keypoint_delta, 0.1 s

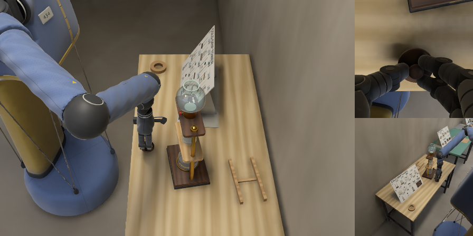R -121 1362 1047, 0 100 0, -7 0 -100, 10, tips 0 -17 177, 15 15 178, -15 15 179. Base. Camera 1421, 0 75 66, 100 -1 0

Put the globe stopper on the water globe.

R501453498499499489500499509t500507497i500495498m500493498 B500500500
